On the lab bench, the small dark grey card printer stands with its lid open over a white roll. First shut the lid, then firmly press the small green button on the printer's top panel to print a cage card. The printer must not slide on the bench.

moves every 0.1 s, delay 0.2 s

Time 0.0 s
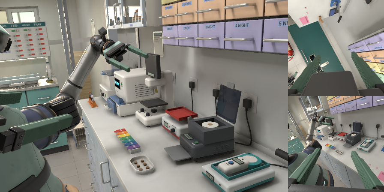C515 R459523340525521595588536469080e426576265 L492525468568529432573460556080e411567500

hold
L505504502503499501500
L514511504507498502500
L527521507514496505500
L538530511520493507500
L545535513524492507500
L547537514526491508500
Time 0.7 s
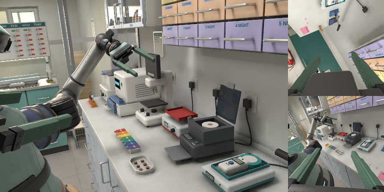C515 R459523340525521595588536469080e426576265 L500532470569542441572455553080e413563501

L548537516527491508500
L549536516527491508500
L548535516526491508500
L547535516526491508500
L546533516526491507500e551495497
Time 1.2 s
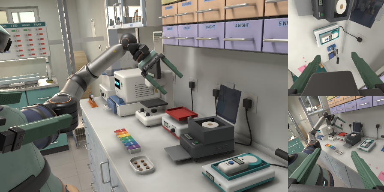C515 R459523340525521595588536469080e426576265 L526551477567571480572443539080e426549503

L545532516525491507500
L537525513520492506500
L526518509515495504500
L514509505509497502500
hold
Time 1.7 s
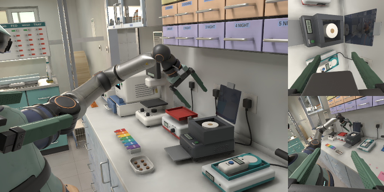C515 R460523340525521595588536469080e426576265 L547566484558580518575439526080e453547500

hold
hold
L500500500
L504500502500500499500
L516501507501500497500
L530502512502500496500
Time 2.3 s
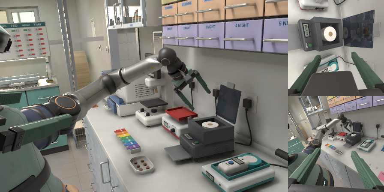C515 R459523340525521595588536469080e426576265 L551569486556579526576439523080e458550499

L544503516503500494500
L551503519503500492500
L554502521504500491500
L551502521504500492500
L543502517503500495500
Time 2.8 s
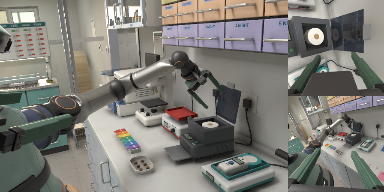C515 R459523340525521595588536469080e426576265 L568570492562573528570432521080e469557494

L532502512
L521507508501500498500
L511512506
L504511504501500498500
L497508500
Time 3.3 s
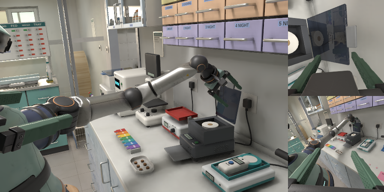C515 R459523340525521595588536469080e426576265 L589572500568567531564426519080e483563483

L486503496499500501500
L475503492497499505500
L465505489495499508500
L458510486494499509500
L455516486494498509500
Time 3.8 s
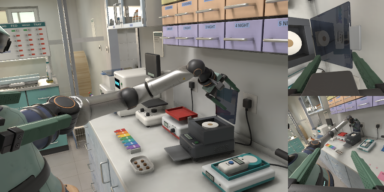C515 R459523340525521595588536469080e426576265 L584574499568567531564426520080e479562487

L454520485494498509500
L458523485494498509500
L463525486494498508500
L469529488495498507500
L474531491496498506500
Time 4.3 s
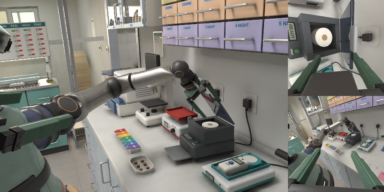C515 R459523340525521595588536469080e426576265 L564580493558577526573437527080e462552497

L480531493496498505500
L485529495497498504500
L491525497498499503500e498501501
L495521498498500502500e499503501
L497518499
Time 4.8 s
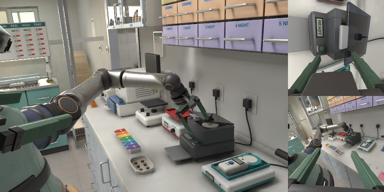C515 R459523340525521595588536469080e426576265 L549598488547585522578448535080e454544499

L498516499
L498518499
L498520499
L498518499
L498516499
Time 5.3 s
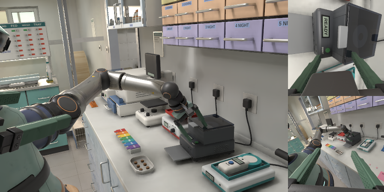C515 R459523339525521595588536469080e426576265 L548604487549585521577447535080e453544500

L498507499
L497498499498500506460
L495492501499500503460
L493489502501500500460
L493492503501500499460
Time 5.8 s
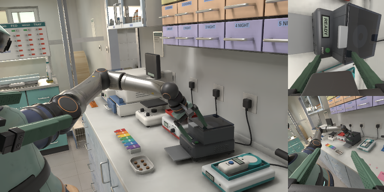C515 R460523340525521595588536469080e426576265 L548604487548585521577448536080e453544500

L495499503500500500460
L498502501500500500460
L499501500500500500460
L500500500500500500466
hold
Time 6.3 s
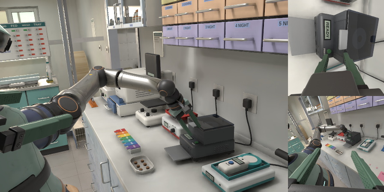C515 R459523340525521595588536469080e426576265 L545602488549585522577447535035e450542500

hold
hold
L501504500
L503509500
L505516500
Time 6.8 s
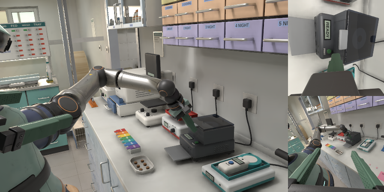C515 R459523340525521595588536469080e426576265 L545602488549585522577447535000e450542500

L506520501
L505521501
L503520501
L501516500
L500513500
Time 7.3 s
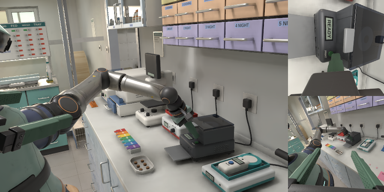C515 R459523340525521595588536469080e426576265 L548610489548585522577447535000e453544500

L500508500
hold
hold
L499495500
L498483500
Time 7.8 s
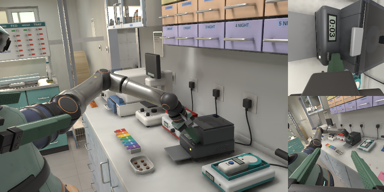C515 R459523340525521595588536469080e426576265 L548614489549584522576446535000e455545500

L492469498
L485458495500500500540
L477455492500500500540e476485502
L470455491499500500540e471483501
L467460490499500500540e469484500
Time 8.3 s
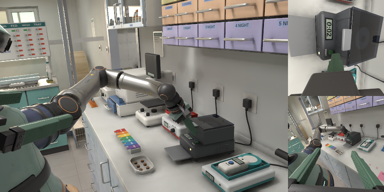C515 R459523340525521595588536469080e426576265 L545603488549585522577447535001e450541500

L466464490500500501540
L471473491500500501540
L478481493500500500540
L488491496500500500534
hold
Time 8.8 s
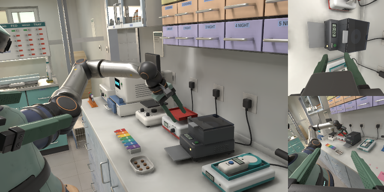C515 R459523340525521595588536469080e426576265 L528583483548585522577447535046e434533500

hold
hold
L500500500
hold
hold
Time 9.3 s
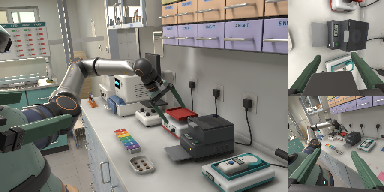C515 R459523340525521595588536469080e426576265 L525580482548585522577447535080e432532500

hold
hold
hold
hold
hold
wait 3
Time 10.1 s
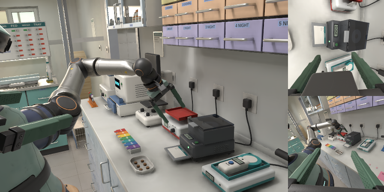C515 R459523340525521595588536469080e426576265 L525580482548585522577447535080e432532500

hold
hold
hold
hold
hold
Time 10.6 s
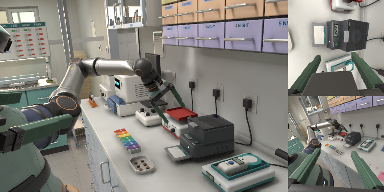C515 R459523340525521595588536469080e426576265 L525580482548585522577447535080e432532500

hold
hold
hold
hold
hold
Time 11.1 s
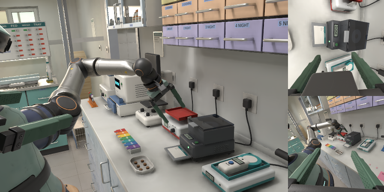C515 R459523340525521595588536469080e426576265 L525580482548585522577447535080e432532500

done
